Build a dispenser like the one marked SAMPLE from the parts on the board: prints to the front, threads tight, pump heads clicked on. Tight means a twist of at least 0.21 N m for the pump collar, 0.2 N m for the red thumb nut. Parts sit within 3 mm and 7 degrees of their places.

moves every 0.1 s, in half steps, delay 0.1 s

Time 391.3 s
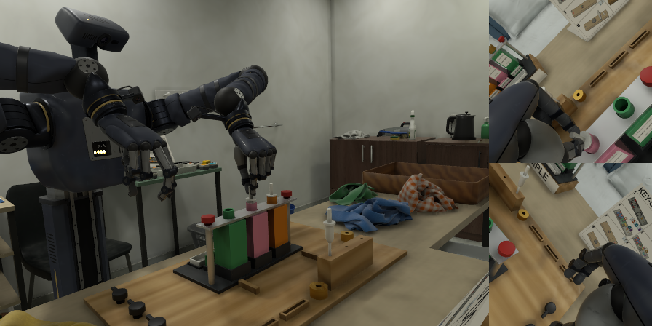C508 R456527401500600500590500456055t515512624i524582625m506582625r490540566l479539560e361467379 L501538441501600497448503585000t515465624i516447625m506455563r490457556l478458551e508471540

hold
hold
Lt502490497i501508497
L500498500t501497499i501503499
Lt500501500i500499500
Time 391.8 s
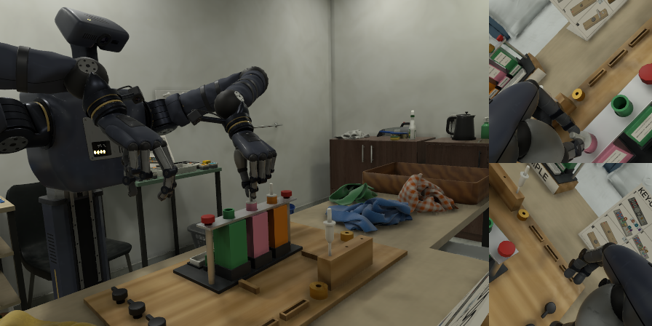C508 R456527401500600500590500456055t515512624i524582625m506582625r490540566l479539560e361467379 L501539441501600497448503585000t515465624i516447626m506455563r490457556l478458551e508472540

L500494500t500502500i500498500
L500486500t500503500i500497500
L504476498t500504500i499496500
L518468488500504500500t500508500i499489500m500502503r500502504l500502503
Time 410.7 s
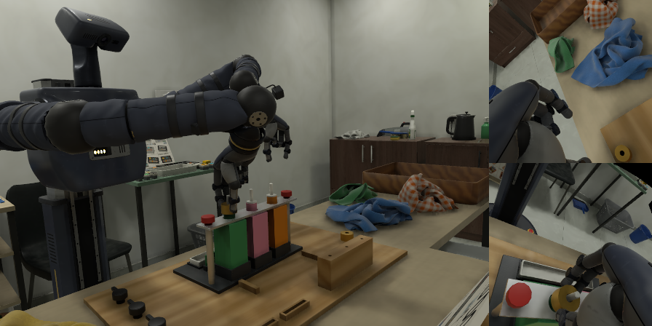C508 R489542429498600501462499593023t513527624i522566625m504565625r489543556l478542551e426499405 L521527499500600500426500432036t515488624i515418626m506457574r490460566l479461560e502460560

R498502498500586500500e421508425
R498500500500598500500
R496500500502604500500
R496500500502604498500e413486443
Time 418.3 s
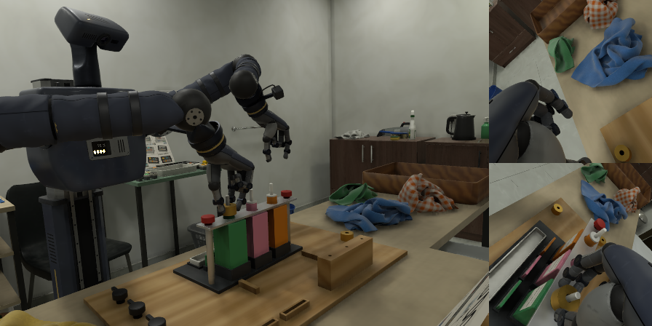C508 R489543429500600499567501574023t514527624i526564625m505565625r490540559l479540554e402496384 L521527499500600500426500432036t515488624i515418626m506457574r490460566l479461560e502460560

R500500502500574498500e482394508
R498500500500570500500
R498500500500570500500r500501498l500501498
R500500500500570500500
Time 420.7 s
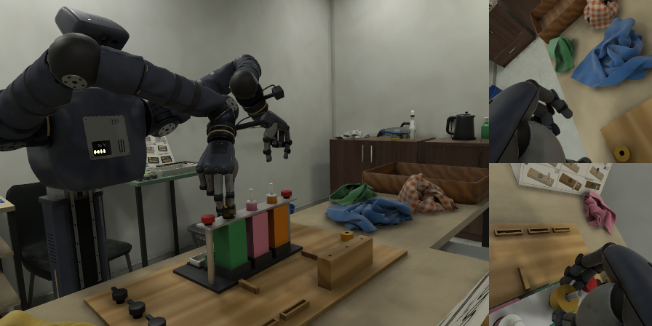C508 R488543429500600499493499400027t517525624i525567625m506567626r490543556l478541551e427470413 L521527499500600500426500432036t515488624i515418626m506457574r490460566l479461560e502460560

R500500498502424500500t499495500i500505500m500506500r500499501l500499501e458480458
R500498498500406500500t499493500i499508500m500508500r500499502
R498498500500398500500t499495500i499505500r500498506l501498505
R500498500500396500500t500498500r500499504l501499504e431498435
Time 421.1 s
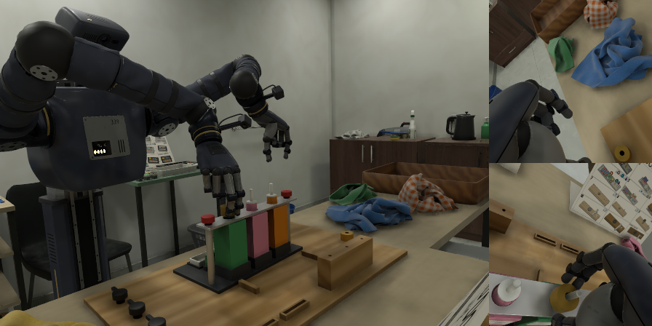C508 R489543429500600499541500409038t515520624i524573626m506573626r490542557l478541551e419467405 L521527499500600500426500432036t515488624i515418626m506457574r490460566l479461560e502460560

R500498500500396500500
R500498500502398500500r501498503l500500502e433514443
R500500500502406500500m501499499r501498503
R500500498502412498500r500499503e454508470
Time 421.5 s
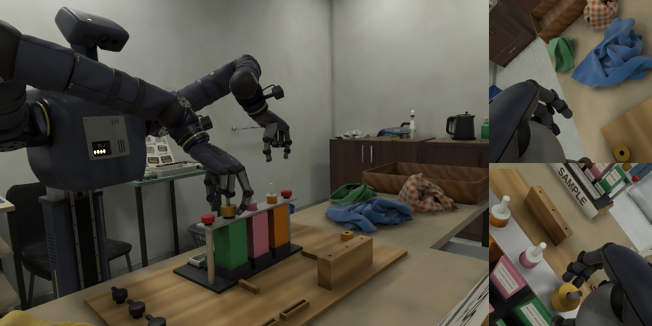C508 R488543429499600499595501470043t515518624i524575626m506576626r490540562l478539556e405468392 L521527499500600500426500432036t515488624i515418626m506457574r490460566l479461560e502460560

R502500498502420498500l501500502
R504496498502430498500r500501501
R502498500502434500500r500501501
R500500498500430500500r500501501l500500502e492586472
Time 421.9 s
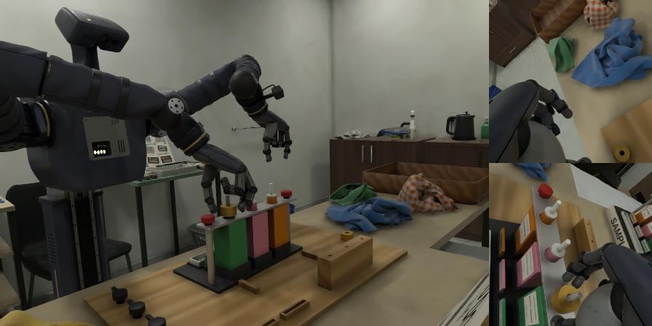C508 R489543429500600499597500525042t515518624i524575626m507575625r490540565l479539558e398472386 L521527499500600500426500432036t515488624i515418626m506457574r490460566l479461560e502460560

R500500498500426500500l500500501e506614478
R500502498500422500500r500500501e520610494
R500502498500412500500
R500502500500404500500
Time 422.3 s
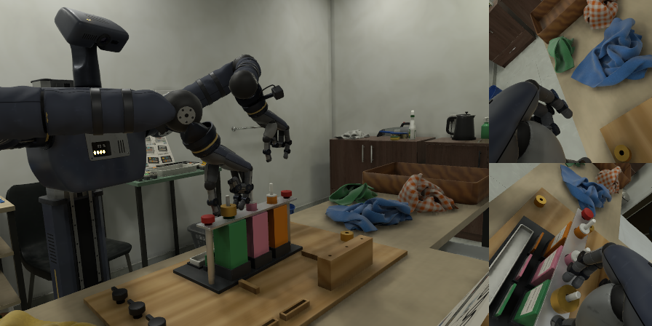C508 R489543429500600499569501572042t515518624i524575626m507575625r490540566l479539559e399492383 L521527499500600500426500432036t515488624i515418626m506457574r490460566l479461560e502460560

R502500502500400500500
R502500502500400500500
R500500502500414500500e569496555
R500500502498436500500
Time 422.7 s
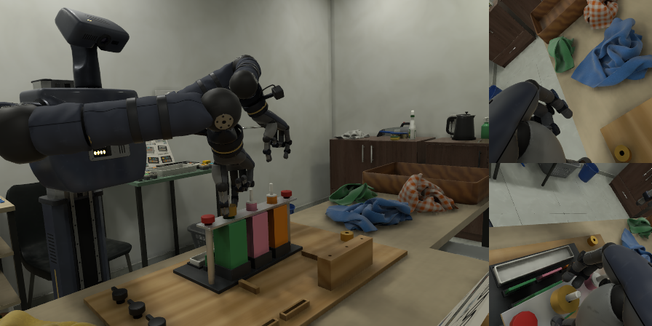C508 R489543429500600500513500599042t515518624i524575626m507575625r490540566l479539559e412500391 L521527499500600500426500432036t515488624i515418626m506457574r490460566l479461560e502460560

R500498500498464500500
hold
hold
hold
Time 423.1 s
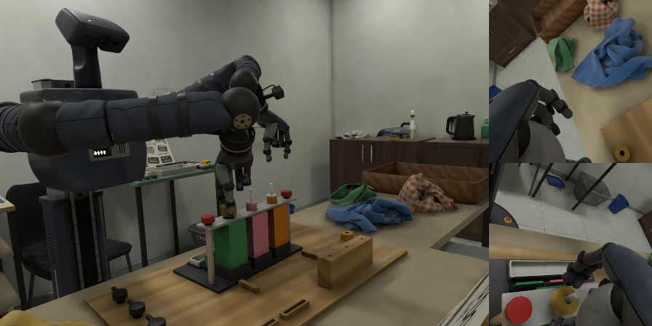C508 R489543429500600500482500598042t515518624i524575626m507575625r490540566l479539559e420499397 L521527499500600500426500432036t515488624i515418626m506457574r490460566l479461560e502460560

R500500500498502500500t500504500i500495500m500496500e498490498
R500500500498504500500t500505500
R500500500500506500500t500505500i500495500m500496500
Rt499504500i500494500m500496500
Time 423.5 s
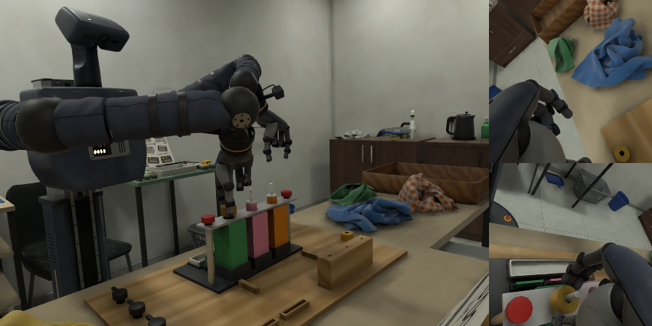C508 R489543429500600499483501599036t516521624i524571626m507572625r490540566l479539559e419497397 L521527499500600500426500432036t515488624i515418626m506457574r490460566l479461560e502460560

R500500500500504500500t499504500i500494500m500496500
R500500500500506500500t500504500i500494500m500496501
Rt500499500i500499500m500496501
R500500500500508500500t501507499i499496499m500498499
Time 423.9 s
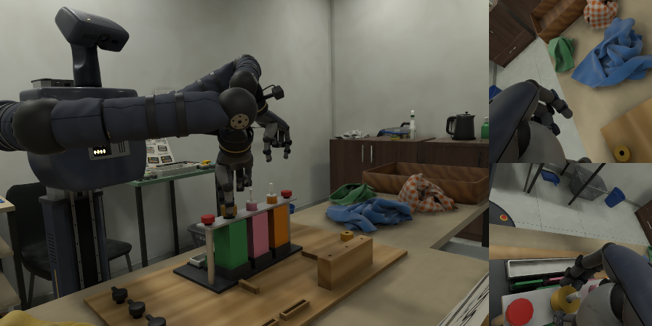C508 R489543429500600500488500599028t515524625i524566626m507567626r490540566l479539559e419498396 L521527499500600500426500432036t515488624i515418626m506457574r490460566l479461560e502460560

R500500500500522500500t502523494i498489497m499492496r500500498l500500498
R500500500500542498500t504537486i498483494m499486493r500500497
R498500498500568498500t505539483i497480492m499482492r500500497l501500497e443492451
R498500498500588500500t505539483i497479492m499481492r500500497
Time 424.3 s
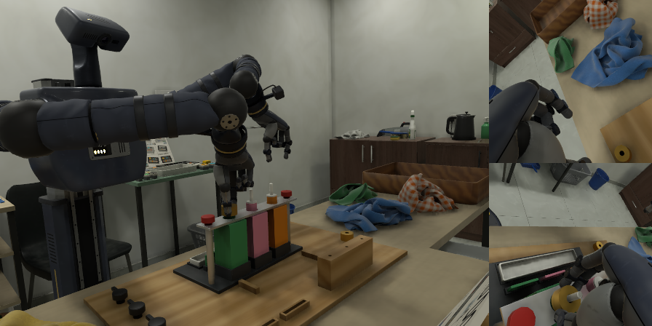C508 R489543429500600499504501600024t514526624i524564626m506567625r490540564l478539558e415498393 L522527499500600500426500432036t515488624i515418626m506457574r490460566l479461560e502460560

R498498500500596500500r500500497l501501498
R500498500500596498500t506538483r500500497l500500498e434462463
R500498500500590498500r500500497l500500498e450442477
R500498500500582498500
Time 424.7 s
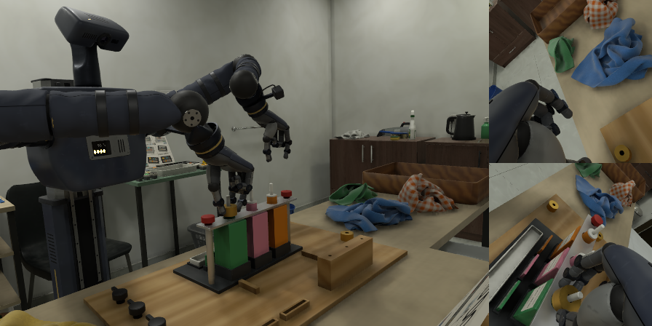C508 R489543428500600499571501570023t512527624i525564625m505567625r490540560l479540555e401493384 L521527499500600500426500432036t515488624i515418626m506457574r490460566l479461560e502460560

R500498500500576498500t508537484r500501497l500501498e482434502
R500498502502574500500t508533487i496482494m500483493l500501498
R500498502502572500500t507527490i496485495m500486494l500501498e510438520
R500498500500576500500t507529489i496484494m500485494r499501499
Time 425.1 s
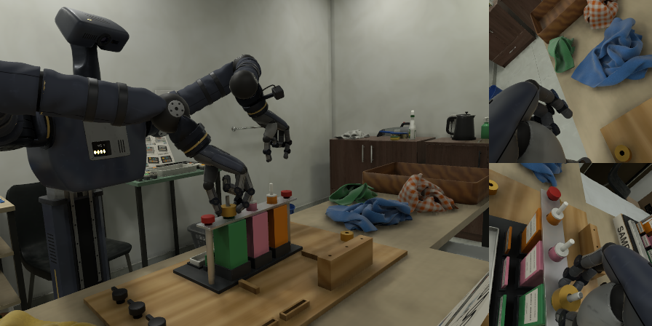C508 R489543429500600500597500522023t513527624i525564626m505566625r491541557l479541552e397480383 L521527499500600500426500432036t515488624i515418626m506457574r490460566l479461560e502460560

R498498500500582500500t506527490m500486494l500501499
R498500500500588500500t506529489i496483494m500485494r499501499
R500498500500596500500t506533487i496480493m500484493r500502499e556474545
R500498500498600500500t506536485i496478492m500482492
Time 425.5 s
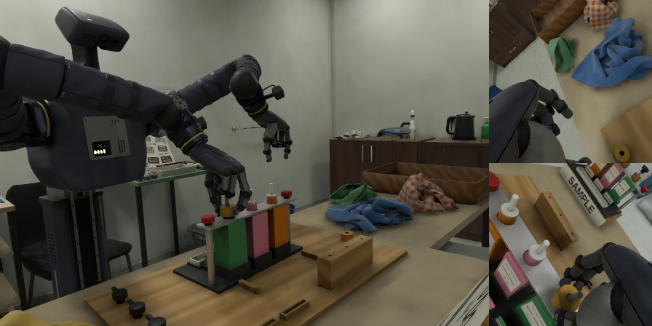C508 R489543429500600500593500463024t515527624i524565626m505566625r490542556l478542551e402473389 L521527499500600500426500432036t515488624i515418626m506457574r490460566l479461560e502460560

R500498500498602500500t504533487i497480493m501484493
R500498502500602500500t504531488i497481493m501485494e569498563
R498498502500602500500t504533487i496480493m500484493
R498498502500598500500t505536485i496479492m499482492
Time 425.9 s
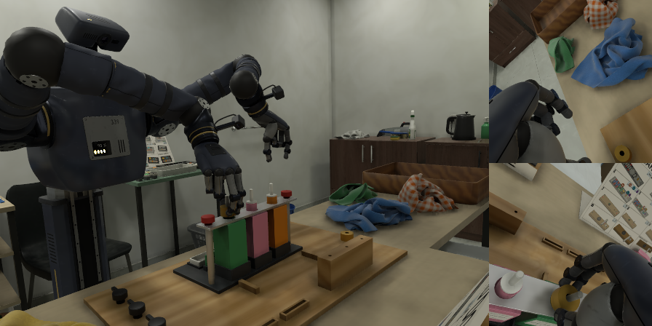C508 R489543429501600500543499410024t515527624i525565626m507566625r490543556l478542551e416470401 L521527499500600500426500432036t515488624i515418626m506457574r490460566l479461560e502460559

R498498502500582502500t505534486m499483492e545514550
R498498502500560502500t504527490i497483494m500486494
R498498502500532500500
hold
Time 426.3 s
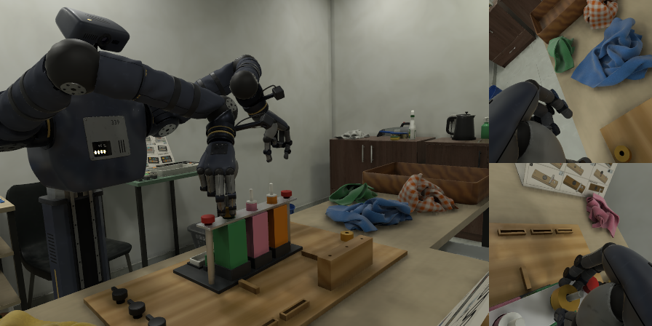C508 R489544429500600499494499400023t515527624i525565626m506566625r490543556l478542551e426473411 L522527499500600500426500432036t515488624i515418626m506457574r490460566l479461560e502460559

Rt505529490i496482494
Rt505533487i496480493m499484493
Rt503525492i497485495m499488495
R498498500500496500500t501507498i499496499m500496499
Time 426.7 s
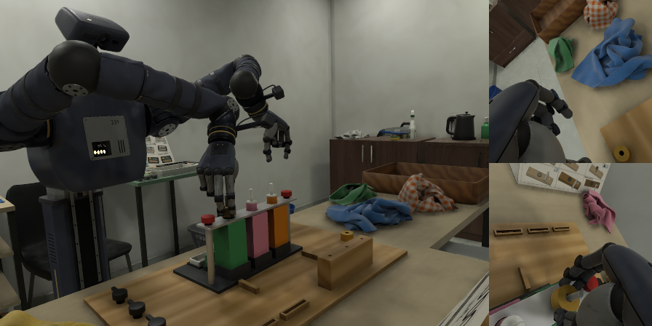C508 R489544429500600499489499401024t515527624i525565626m506566625r490543556l478542551e427473412 L521527499500600500426500432036t515488624i515418626m506457574r490460566l479461560e502460560

R498498500500488500500t500499500i500501500m501501500
R498498500500472500500t500498500i500502500m501502500
R500498502500454500500t500497500i500503500m500503500
R500498500500430500500t500496500i500505500m500504500e462484460
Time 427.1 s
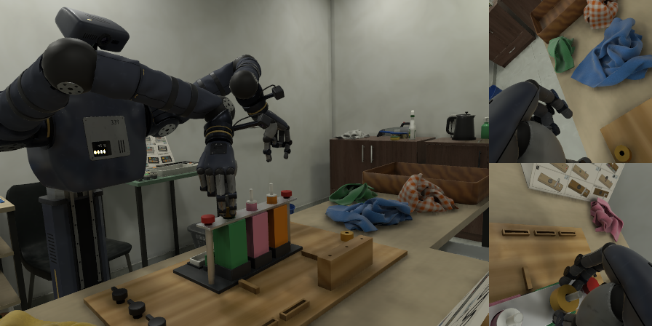C508 R489543429500600499503499400029t515524624i525567626m506569625r490543556l478542551e426473410 L521527499500600500426500432036t515488624i515418626m506457574r490460566l479461560e502460560

R500500498502410500500t500493500i499510499m500509500r500499502l500499501
R498500498502400502500t500495500i499507499m500506500r500498506l501498505e435488437
R498500500500398500500t500498500i499503500m500502500r500499504l500499504
R498500500500398500500r500497504l501498503e429504439
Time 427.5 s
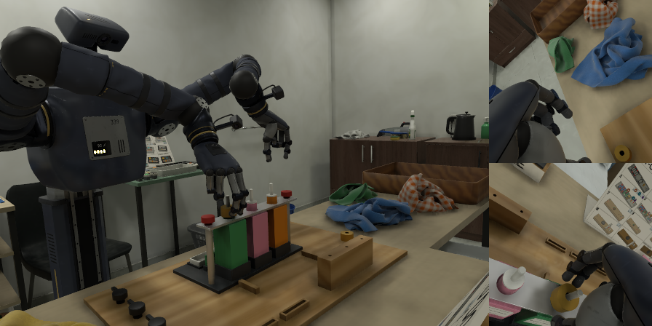C508 R489543429500600500556500417043t515518624i525576625m506576625r490542558l478540553e416470400 L521527499500600500426500432036t515488624i515418626m506457574r490460566l479461560e502460560

R498500500500400500500r500498504l500499504
R500500498502404500500l501499504
R500500498502410500500e452510467
R500500498502418498500r500501501
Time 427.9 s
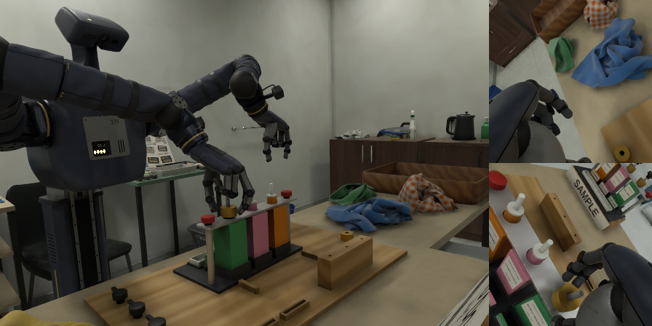C508 R488543429499600499599501484042t515518624i524576626m506575625r490539564l479539559e402473389 L521527499500600500426500432036t515488624i515418626m506457574r490460566l479461560e502460560

R502498500502426498500r500501501
R502500500502430500500r500501501
R502500498500428500500e498570482
R500502498500426500500r500500501e504598484
